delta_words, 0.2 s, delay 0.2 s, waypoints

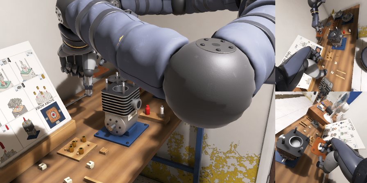R -143 365 984, -3 100 -2, -52 -3 -86, 6, tips 17 32 107, 18 61 108, 7 45 63, -10 42 56, -22 42 51. L -123 285 650, 0 100 1, 28 0 -96, 25, tips 15 -19 125, 15 -74 126, 6 -43 74, -10 -40 66, -22 -39 60. Base. Camera 1380, -1 42 91, 100 1 0

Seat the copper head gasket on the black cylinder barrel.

R right 66 up 14 near 30 tipnear 2 ccw 2 tipleft 1 close 6t501506496i501493496m500500500r500500500l501499501 L right 1 up 1 away 1 close 1t500501500m500500500r500500499l500500500 B499500500
